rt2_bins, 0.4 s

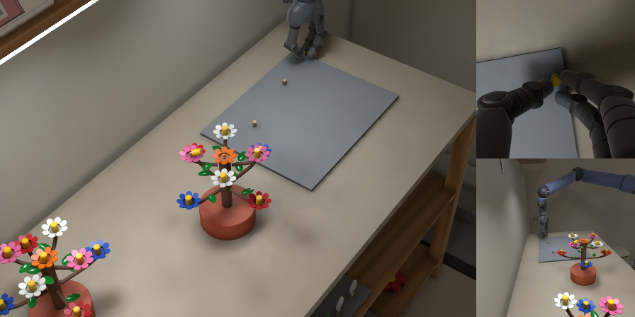R 808 -542 38, -1 -1 -100, -49 -87 2, 4, tips 0 -14 176, 15 15 179, -15 9 177. Base. Camera 306 1153 1390, 27 -65 -71, -93 -36 -3

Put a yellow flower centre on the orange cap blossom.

0 128 128 144 128 128 128 255 128 128 128 128 128 128 128 128 128 128 128 128
